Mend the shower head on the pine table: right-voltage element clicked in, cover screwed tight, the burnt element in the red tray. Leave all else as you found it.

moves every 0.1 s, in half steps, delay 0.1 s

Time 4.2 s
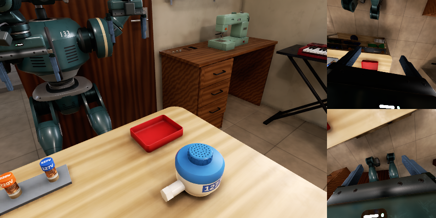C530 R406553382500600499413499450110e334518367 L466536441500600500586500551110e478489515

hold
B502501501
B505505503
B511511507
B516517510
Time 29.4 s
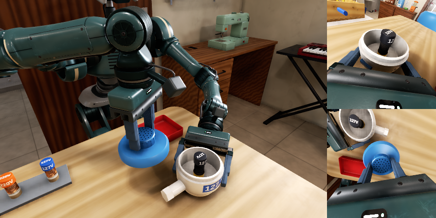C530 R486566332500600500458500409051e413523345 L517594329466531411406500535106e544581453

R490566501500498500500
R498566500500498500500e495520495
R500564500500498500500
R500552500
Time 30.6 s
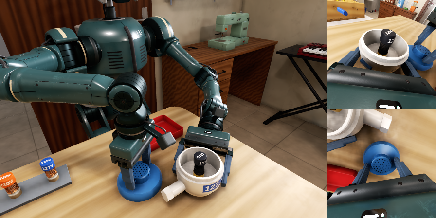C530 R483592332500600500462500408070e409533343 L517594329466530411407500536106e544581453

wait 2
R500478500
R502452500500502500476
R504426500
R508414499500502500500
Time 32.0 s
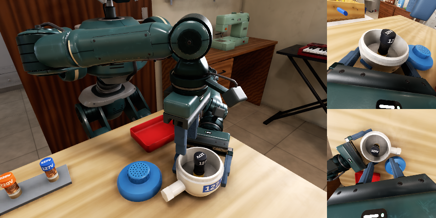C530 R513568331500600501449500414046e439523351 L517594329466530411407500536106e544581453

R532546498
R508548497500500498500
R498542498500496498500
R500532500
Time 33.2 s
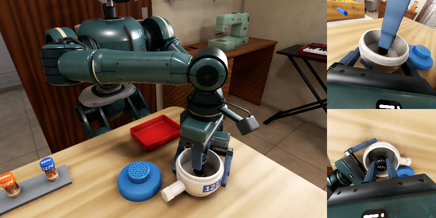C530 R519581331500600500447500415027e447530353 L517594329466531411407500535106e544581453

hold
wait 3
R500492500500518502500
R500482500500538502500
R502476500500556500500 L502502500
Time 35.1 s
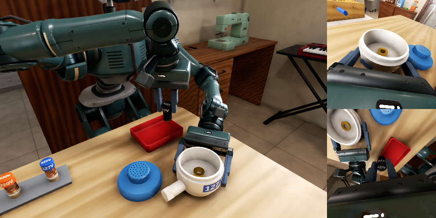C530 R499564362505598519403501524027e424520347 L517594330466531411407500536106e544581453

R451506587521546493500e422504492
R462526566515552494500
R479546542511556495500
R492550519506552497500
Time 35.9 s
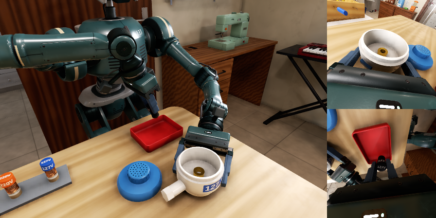C530 R490575379527594521437500578027e403522345 L517594330466531411407500536106e544581453

hold
hold
R512518499500500500506
R522534499
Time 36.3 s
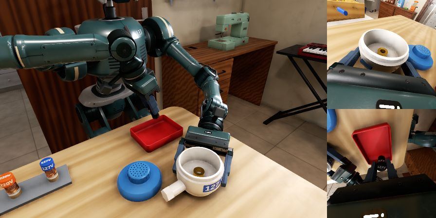C530 R491577379527594521438500578027e404523345 L517594330466531411407500535106e544581453

R526542499e531506498
R522540499
R512532499
R502524496
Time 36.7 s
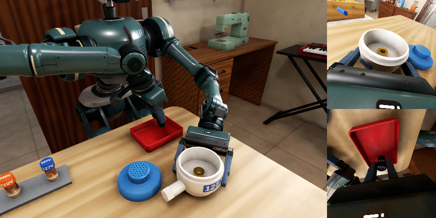C530 R495585379527594521438500578027e409524345 L517594330466531411407500536106e544581453

R493518493
R485514488
R482512486
R483514488
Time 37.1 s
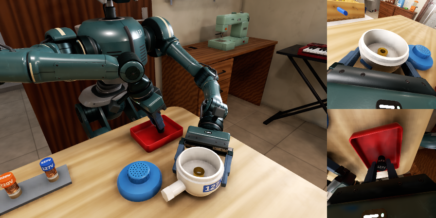C530 R493588377528594521438500578027e407527344 L517594330466531411407500536106e544581453

R485520490500502502506
R487526490
R489528493
R491524493500500500515
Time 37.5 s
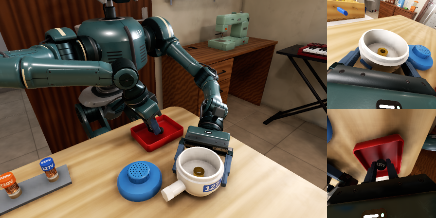C530 R490592375527594521439500579028e403529344 L517594330466531411407500535106e544581453

hold
R498504500
hold
hold
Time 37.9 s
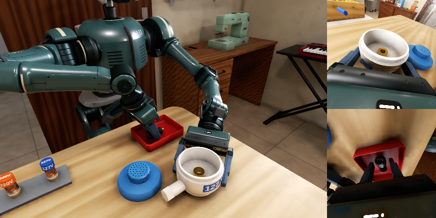C530 R489595374527594521439500579043e402531344 L517594330466531411407500536106e544581453

hold
R500476500498490500500
R500448498494480497504
R498424498493474493500
R491412493491470493500e483466510
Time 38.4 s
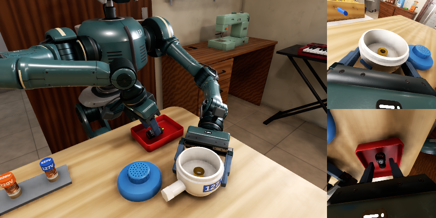C530 R489589374527594521433502574047e402529344 L517594330466531411407500536106e544581453

R467424476488472499500
R443444459488474503500
R424474448487478506500
R416494443487480508500
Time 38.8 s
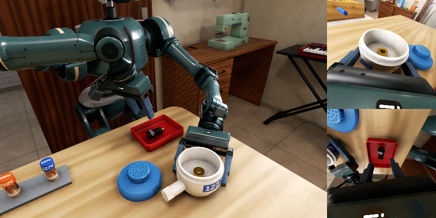C530 R482573369524595519419509558047e394524346 L517594330466531411407500536106e544581453

R414502443487480508500
R413504439487482508500
R415504441489484511500e441516521
R413502439489484511500
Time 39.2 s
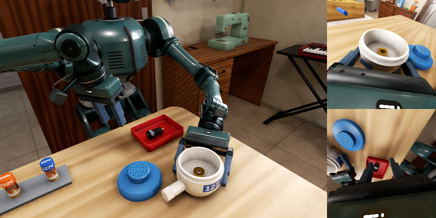C530 R463572357516598513411509544047e380529349 L517594330466531411407500536106e544581453

R413502439489486511500
R415504441488488513500
R417504441488488513500
R422502444491488511500
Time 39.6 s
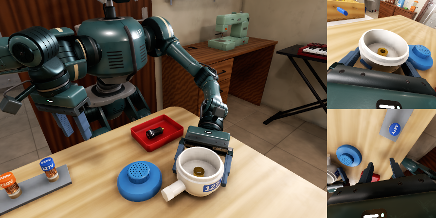C530 R444572343507600506406505534047e368534355 L517594330466531411407500536106e544581453

R439502456493486509500
R459502471495488505500
R478500483498492504500
R489500493
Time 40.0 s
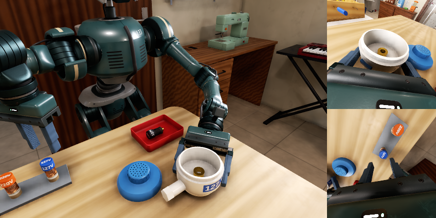C530 R430573334501600501403501524047e361538359 L517594330466531411407500536106e544581453

R496500498498500502500
hold
hold
R500522500
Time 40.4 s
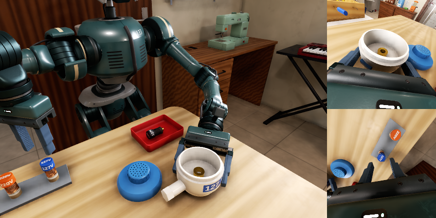C530 R429573333500600500403500523047e361538359 L517594330466531411407500536106e544581453

R500542502
R500546502
R500542502
R500538500
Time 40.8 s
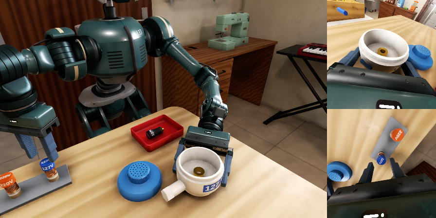C530 R429580333500600500403500523047e360540360 L517594330466531411407500536106e544581453

R500534500
R500522500
hold
hold
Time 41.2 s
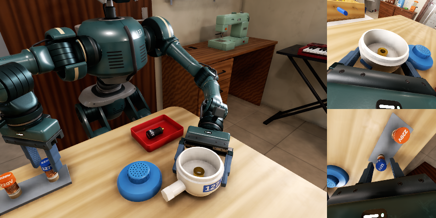C530 R429587333500600500403500523047e359541361 L517594330466531411407500536106e544581453

R500500500500500500460
R500500500500500500460
R500500500500500500460
R500500500500500500462
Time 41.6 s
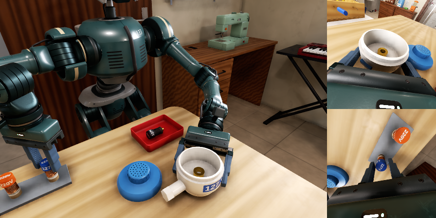C530 R429587333500600500403500523034e359541361 L517594330466531411407500536106e544581453

hold
hold
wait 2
R500484500500492500500
R500468500500482500500
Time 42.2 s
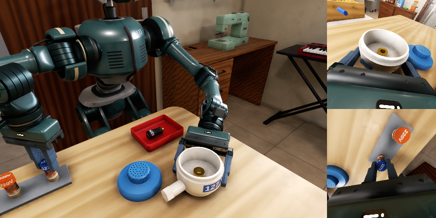C530 R429587333500600500403500523027e359541361 L517594330466531411407500536106e544581453

R502448500500474500500
R504432499500470500500
R520424498500464500500
R543426497500458500500e544458473
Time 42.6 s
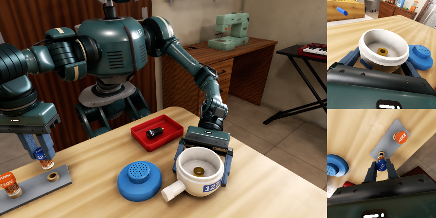C530 R429576333500600500400500505027e360539359 L517594329466531411407500536106e544581453

R573454497500454500500e563450465
R595484498500454500500e575456463
R605500497500454500500e585460464
R605500497500456498500
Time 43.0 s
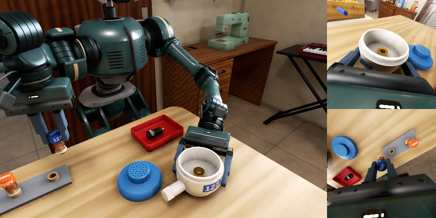C530 R444565333500600500404500472027e374530352 L517594330466531411406500535106e544581453

R605500497500458498500
R607502497500462498500
R605502497498466498500
R607500495498466500500
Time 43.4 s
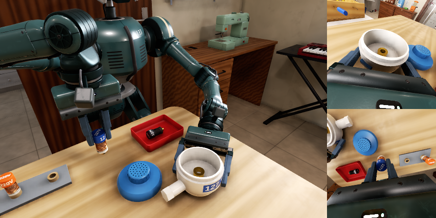C530 R467565332500600501418500443027e394524346 L517594329466531411407500536106e544581453

R605500495500470500500
R605500497500474498500e606490507
R603500497498476498500e603494515
R605502495498480498500e608498523
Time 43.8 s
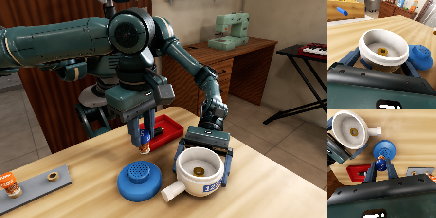C530 R494565332500600501436500424027e423521347 L517594329466531411407500535106e544581453

R605502495500484500500
R597502496500488500500
R569506496498488498500
R541512495498490498500
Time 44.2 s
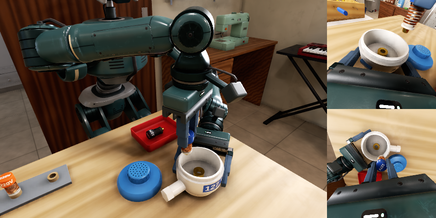C530 R515566331499600501446500416027e446523355 L517594329466531411407500536106e544581453

R517510494498492500500
R504508499
R500506500
hold
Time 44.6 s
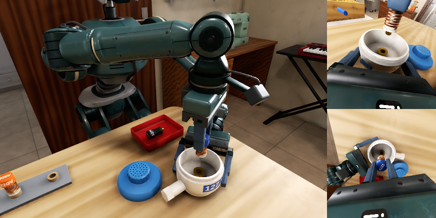C530 R519568331500600500450500413027e449524356 L517594329466531411407500536106e544581453

hold
hold
hold
R500518498
R500536498
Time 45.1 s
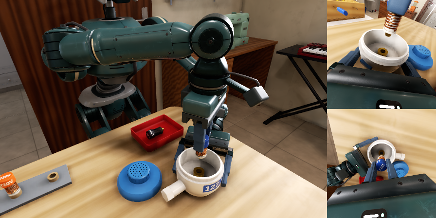C530 R519568331500600500450500413027e449524356 L517594329466531411407500536106e544581453

R498542498
R498536500
R500526500
R502520500
